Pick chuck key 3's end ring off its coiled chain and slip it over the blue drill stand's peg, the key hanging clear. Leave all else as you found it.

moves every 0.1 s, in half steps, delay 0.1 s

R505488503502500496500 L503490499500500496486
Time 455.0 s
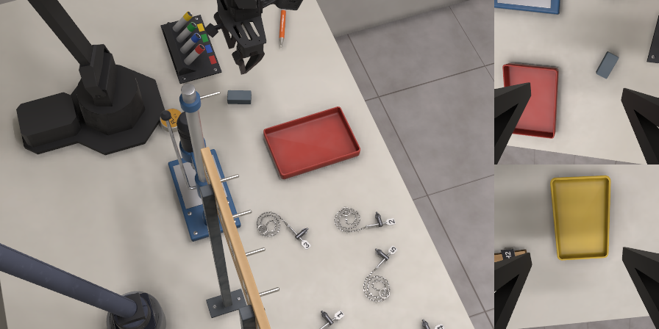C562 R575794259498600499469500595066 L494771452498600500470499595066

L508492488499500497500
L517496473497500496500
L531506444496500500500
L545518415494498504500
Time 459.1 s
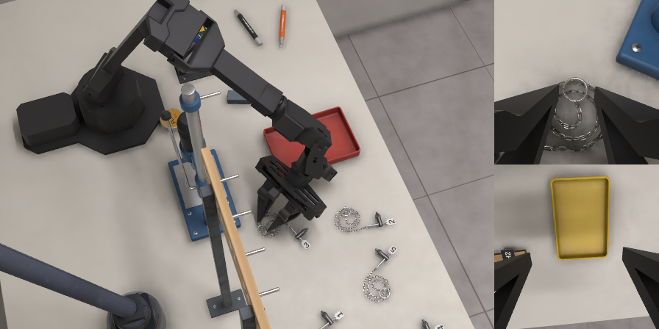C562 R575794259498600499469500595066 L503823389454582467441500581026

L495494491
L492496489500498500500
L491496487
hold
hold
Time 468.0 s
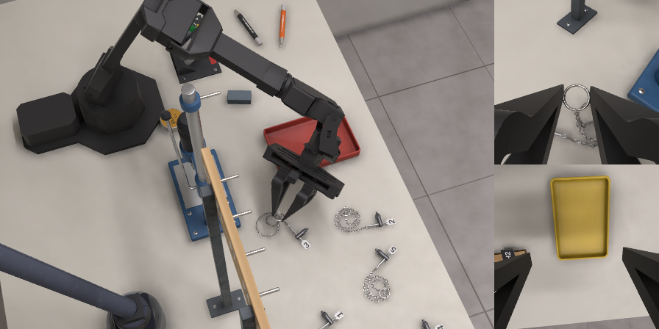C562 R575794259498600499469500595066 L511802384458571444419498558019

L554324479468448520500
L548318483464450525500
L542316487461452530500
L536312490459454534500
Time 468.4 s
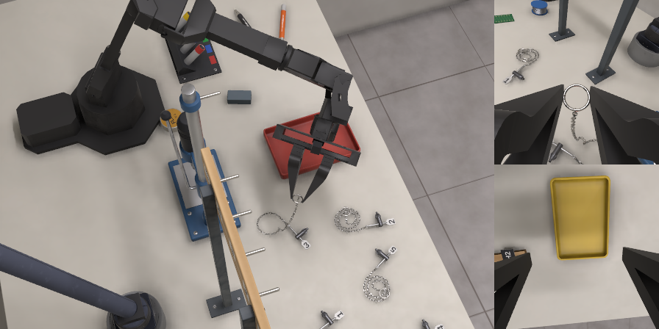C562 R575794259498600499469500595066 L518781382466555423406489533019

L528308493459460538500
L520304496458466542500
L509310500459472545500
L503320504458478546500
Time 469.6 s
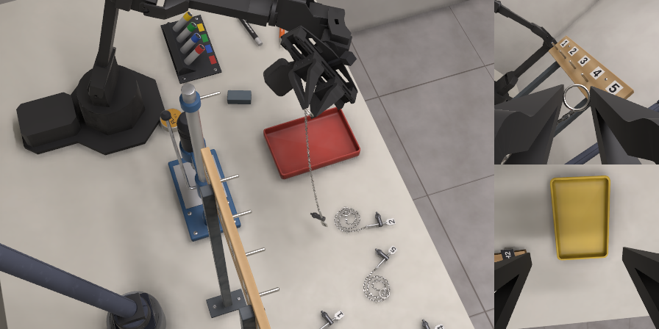C562 R575794259498600499469500595066 L517725386472483406443424531019

L443452559486518533500
L441464558491518529500
L439474557494518522500
L437478556496516513500
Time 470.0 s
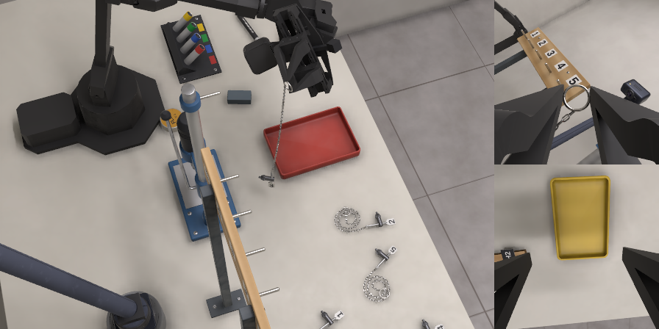C562 R575794259498600499469500595066 L510722394468473409461417539019

L437480556497514505500
L440480556498510499500
L446480547498508495500
L456482537498506495500
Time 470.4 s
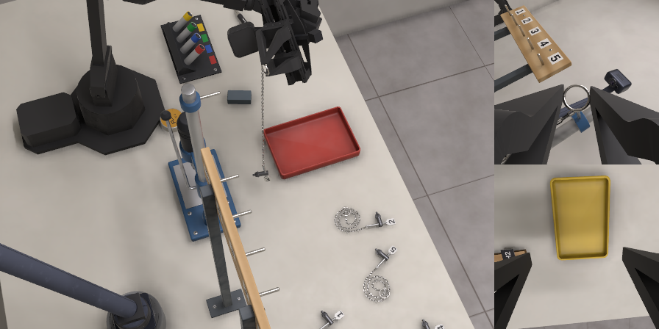C562 R575794259498600499469500595066 L502722402462470412469415542019

L466482524
hold
hold
hold
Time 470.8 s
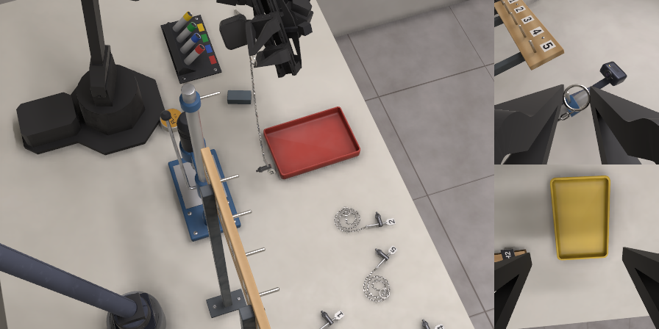C562 R575794259498600499469500595066 L499722405461470413470415543019

hold
hold
hold
hold
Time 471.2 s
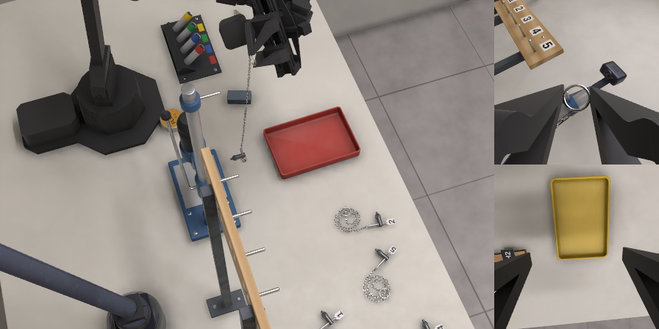C562 R575794259498600499469500595066 L499722405461470413470415543019

hold
hold
hold
hold
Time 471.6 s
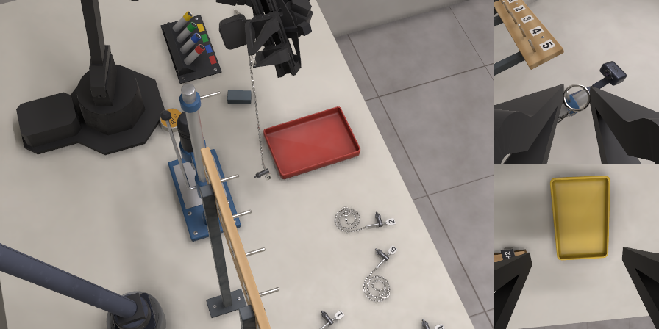C562 R575794259498600499469500595066 L499722405461470413470415543019

hold
hold
hold
hold
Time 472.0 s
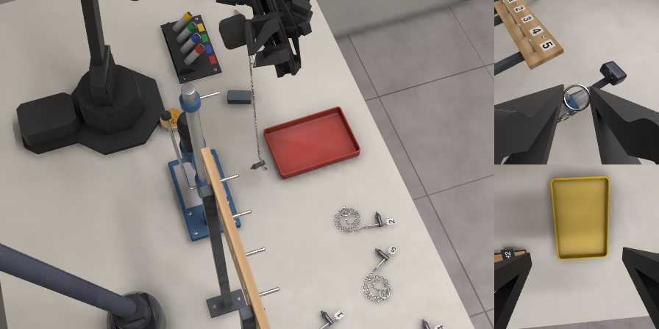C562 R575794259498600499469500595066 L499722405461470413470415543019

hold
hold
hold
hold
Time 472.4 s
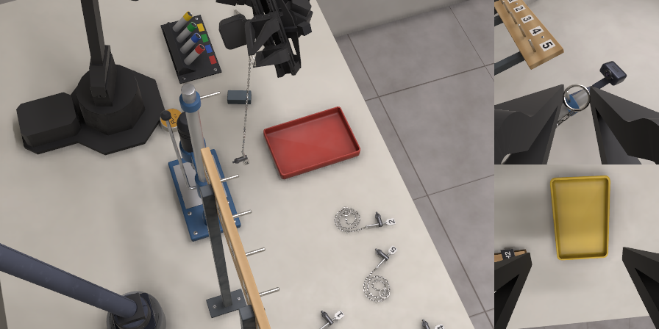C562 R575794259498600499469500595066 L499722405461470413470415543019

hold
hold
hold
hold
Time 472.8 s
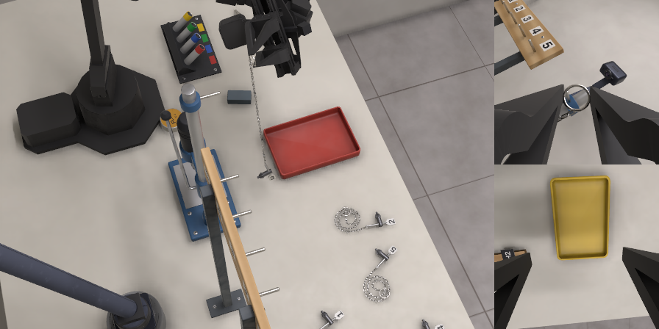C562 R575794259498600499469500595066 L499722405461470413470415543019

hold
hold
hold
hold
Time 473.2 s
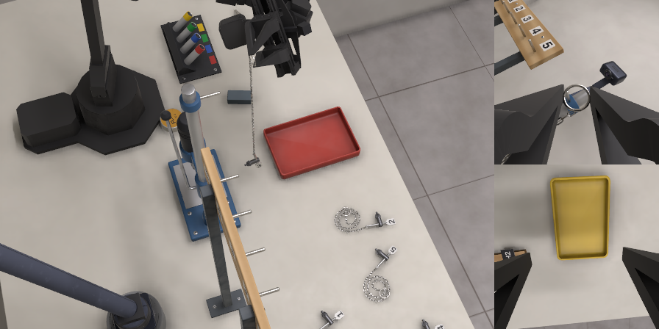C562 R575794259498600499469500595066 L499722405461470413470415543019

hold
hold
hold
hold
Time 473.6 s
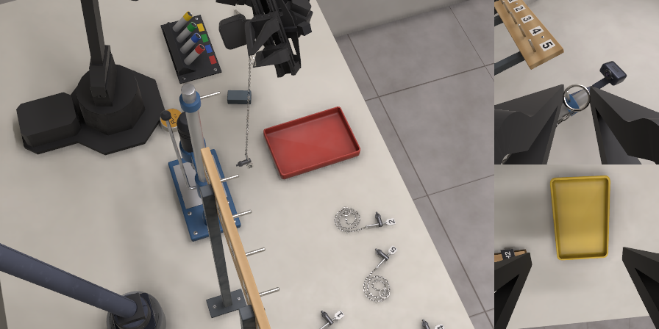C562 R575794259498600499469500595066 L499722405461470413470415543019

hold
hold
hold
hold
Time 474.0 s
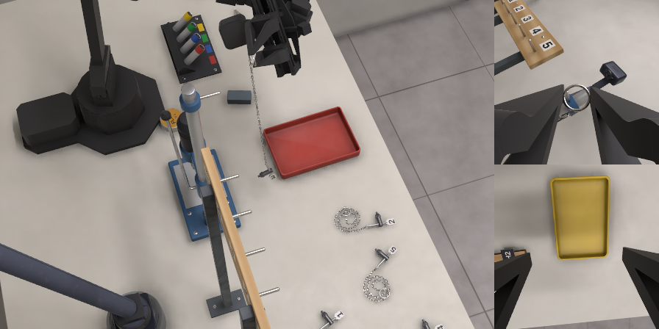C562 R575794259498600499469500595066 L499722405461470413470415543019

hold
hold
hold
hold
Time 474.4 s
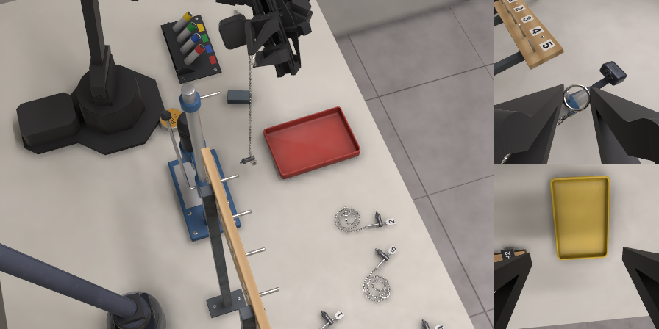C562 R575794259498600499469500595066 L499722405461470413470415543019

hold
hold
hold
hold
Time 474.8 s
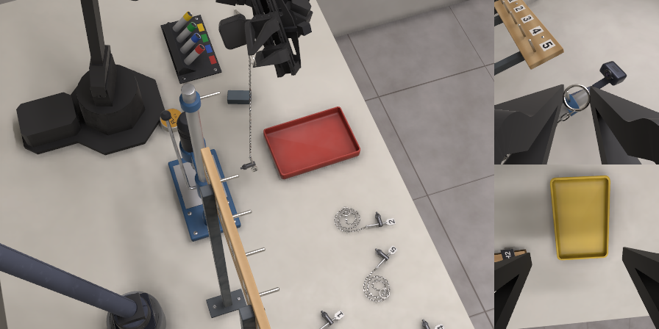C562 R575794259498600499469500595066 L499722405461470413470415543019

hold
hold
hold
hold
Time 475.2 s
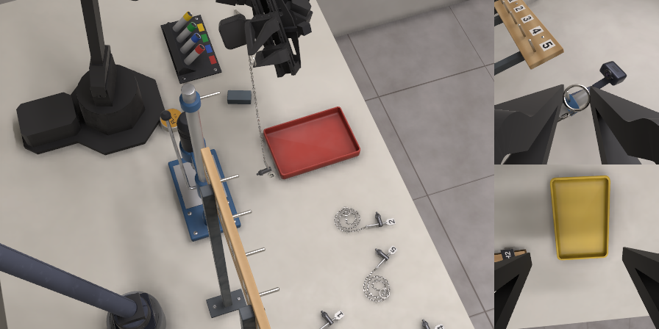C562 R575794259498600499469500595066 L499722405461470413470415543019

hold
hold
hold
hold
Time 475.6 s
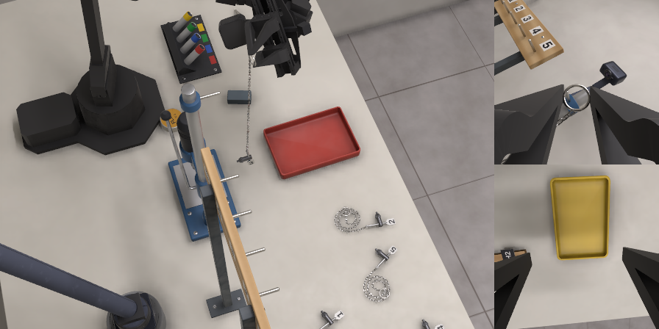C562 R575794259498600499469500595066 L499722405461470413470415543019

hold
hold
hold
hold
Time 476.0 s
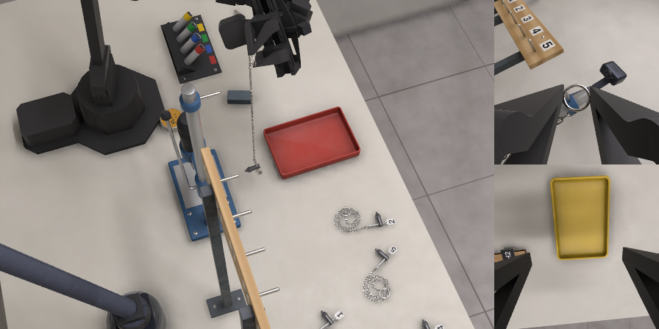C562 R575794259498600499469500595066 L499722405461470413470415543019

hold
hold
hold
hold
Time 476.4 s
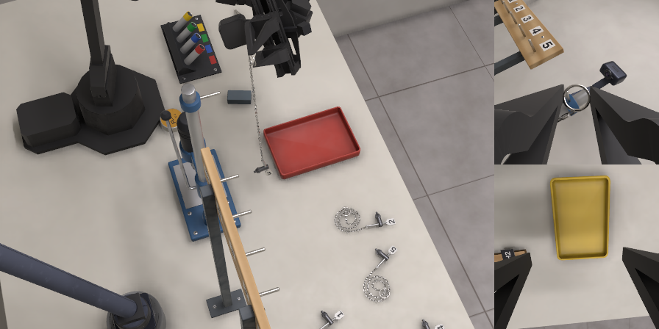C562 R575794259498600499469500595066 L499722405461470413470415543019

hold
hold
hold
hold
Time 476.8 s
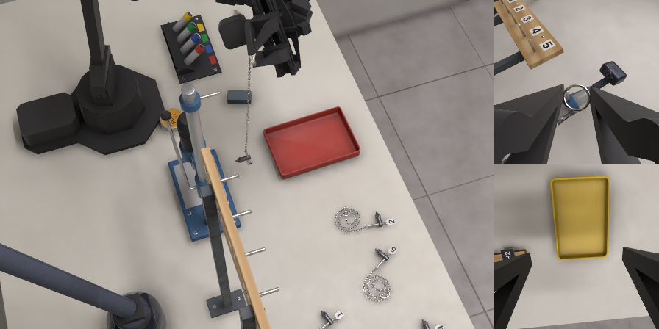C562 R575794259498600499469500595066 L499722405461470413470415543019

hold
hold
hold
hold
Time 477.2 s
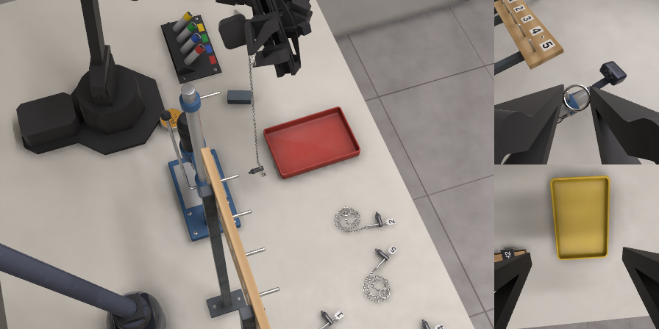C562 R575794259498600499469500595066 L499722405461470413470415543019

hold
hold
L484482492
L477482478498500495500
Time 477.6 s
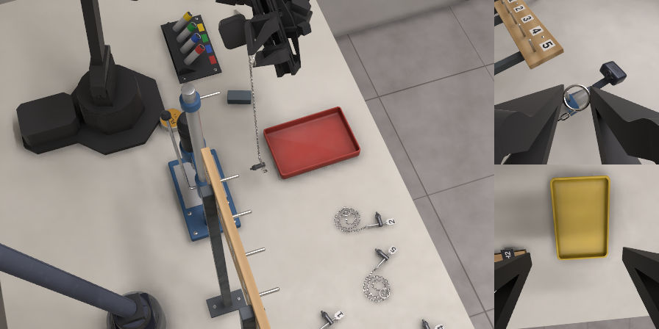C562 R575794259498600499469500595066 L499722405461470413470415543019

L467482467
L462482459
L459482460
L461482461
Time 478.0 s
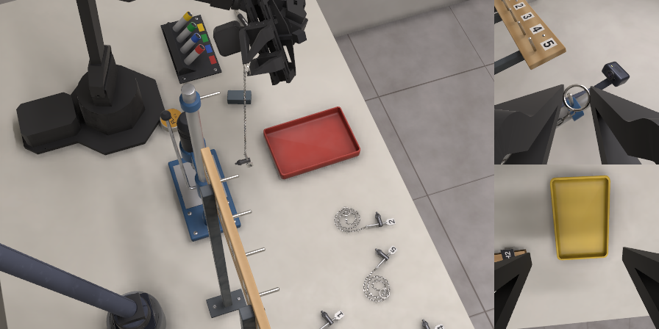C562 R575794259498600499469500595066 L495722399461470413470415543019

L460480463
L461480461
L460480463
L461482466
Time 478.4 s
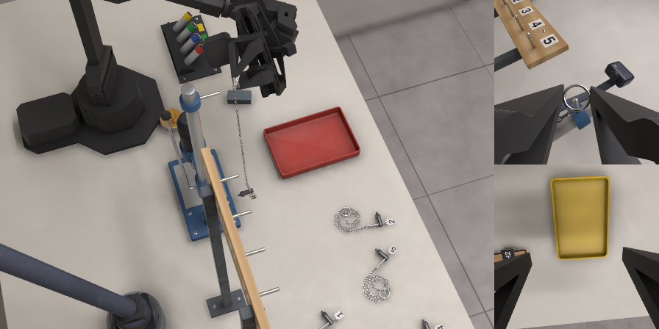C562 R575794259498600499469500595066 L491722393461471413470415542019

L469482476
L477482487
hold
hold
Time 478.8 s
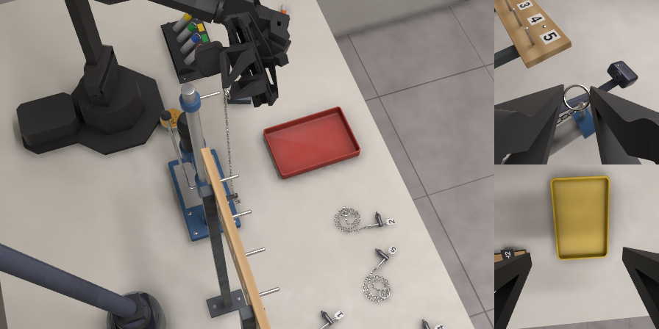C562 R575794259498600499469500595066 L489721390460471413470415542019

hold
hold
hold
hold
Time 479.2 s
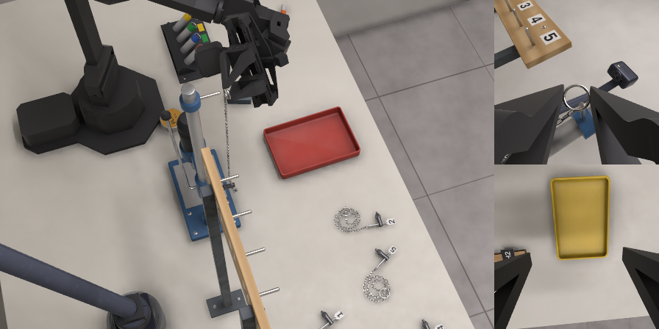C562 R575794259498600499469500595066 L489722390461471413470415542019

hold
hold
hold
hold
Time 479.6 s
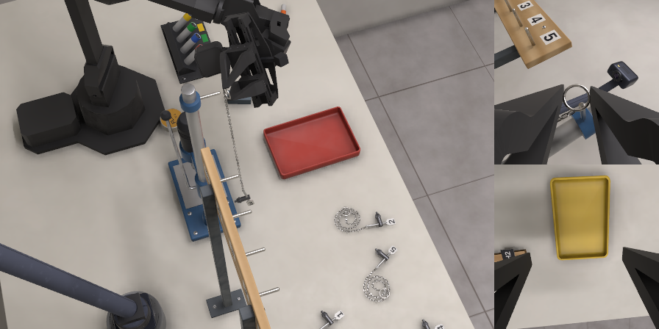C562 R575794259498600499469500595066 L489722390461471413470415542019

hold
hold
hold
hold
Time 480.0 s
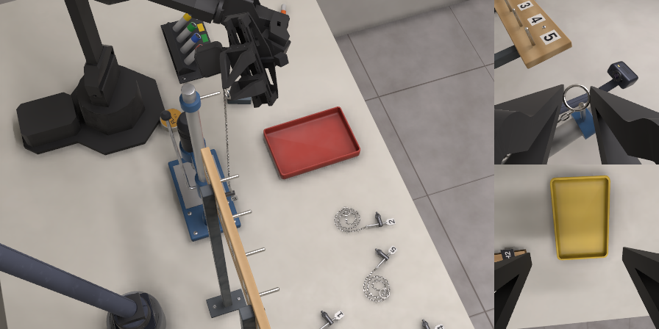C562 R575794259498600499469500595066 L489722390461471413470415542019

hold
hold
hold
hold
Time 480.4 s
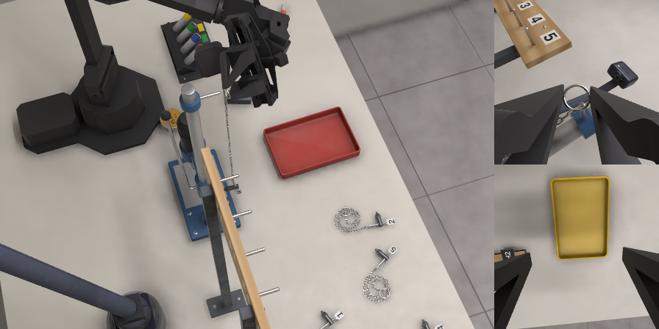C562 R575794259498600499469500595066 L489722390461471413470415542019

hold
hold
hold
hold
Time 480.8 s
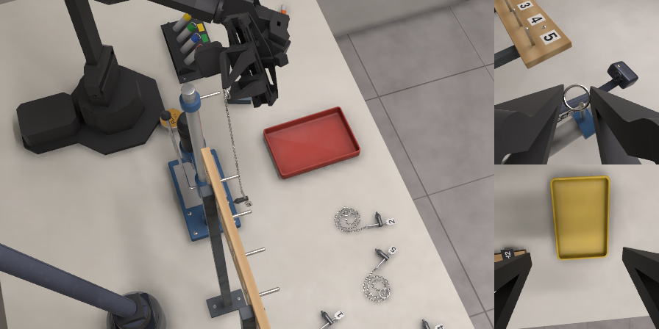C562 R575794259498600499469500595066 L489722390461471413470415542019

hold
hold
hold
hold
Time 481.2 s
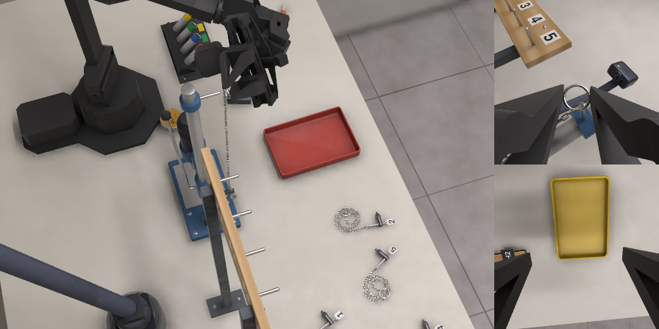C562 R575794259498600499469500595066 L489722390461471413470415542019

hold
hold
hold
hold
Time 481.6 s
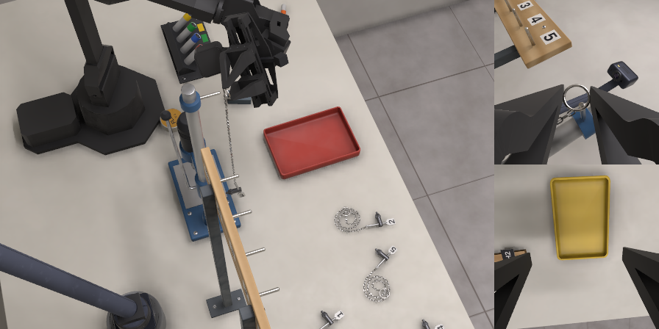C562 R575794259498600499469500595066 L489722390461471413470415542019

hold
hold
hold
hold
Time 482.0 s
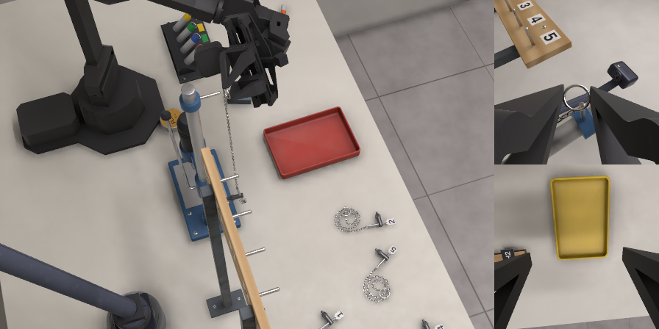C562 R575794259498600499469500595066 L489722390461471413470415542019

hold
hold
hold
hold
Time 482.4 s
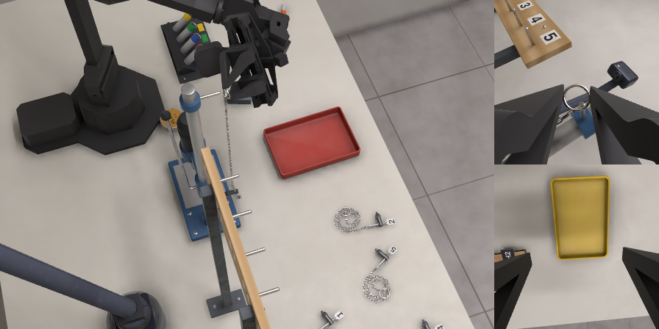C562 R575794259498600499469500595066 L489722390461471413470415542019

hold
hold
hold
hold
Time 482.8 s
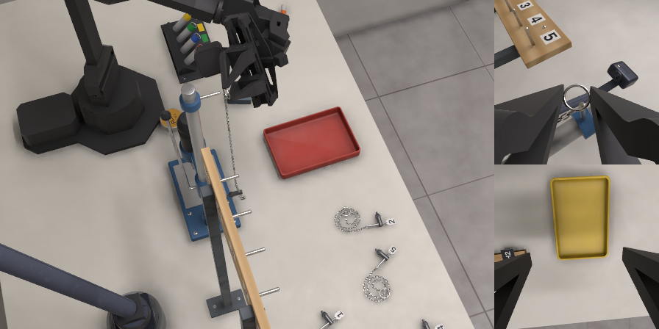C562 R575794259498600499469500595066 L489722390461471413470415542019

hold
hold
hold
hold
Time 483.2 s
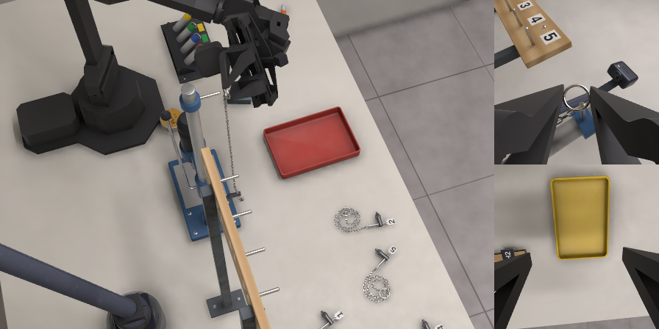C562 R575794259498600499469500595066 L489722390461471413470415542019

hold
hold
hold
hold
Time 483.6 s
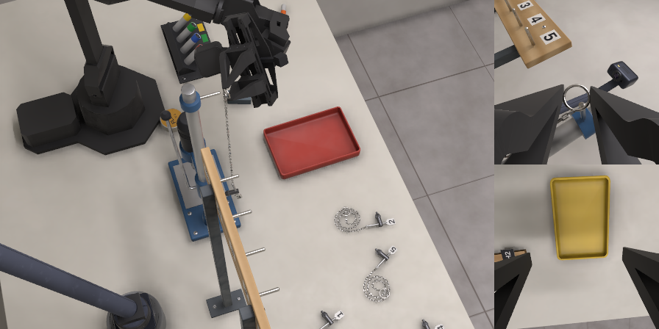C562 R575794259498600499469500595066 L489722390461471413470415542019

hold
hold
hold
hold
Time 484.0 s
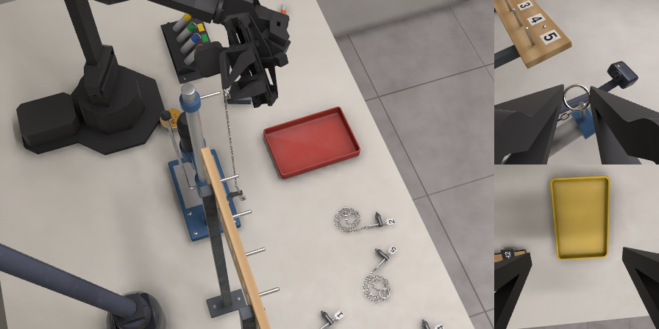C562 R575794259498600499469500595066 L489722390461471413470415542019

hold
hold
hold
hold
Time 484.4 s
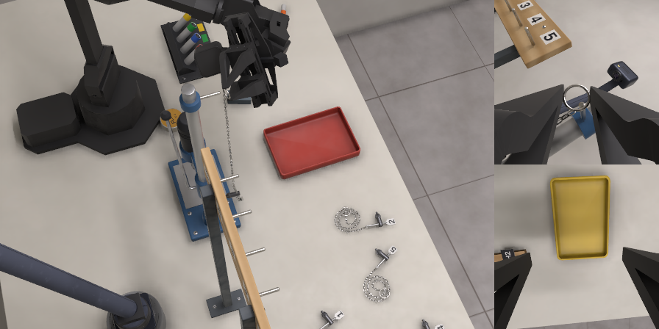C562 R575794259498600499469500595066 L489722390461471413470415542019

hold
hold
hold
hold
